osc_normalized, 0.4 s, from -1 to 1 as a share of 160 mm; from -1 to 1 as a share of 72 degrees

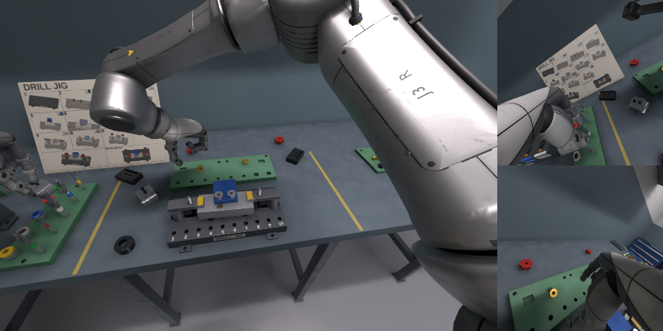R 585 82 134, 15 2 -99, 55 -83 7, 45, tips 12 10 132, 16 95 135, 7 47 80, -11 43 71. L 462 380 192, 0 0 -100, -97 -23 0, 6, tips 16 -34 134, 17 -67 135, 7 -47 80, -11 -43 71. Base. Head -9 41. Camera 138 -10 465, 74 -12 -66, -16 -99 0

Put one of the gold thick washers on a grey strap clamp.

[0.176, -0.018, -0.218, 0.000, -0.095, -0.180, 0.57, 0.019, 0.079, -0.036, 0.007, -0.090, -0.057, 0.000, 0.000, 0.000, 0.000, 0.000, 0.000, -0.002, -0.001, 0.001, 0.000, 0.000, 0.000, 0.88, 0.000, 0.000, 0.000, 0.000, 0.000, 0.000, 0.000, 0.000, 0.000, 0.000, 0.000, 0.000, 0.000, 0.000, 0.000, 0.000, 0.000]
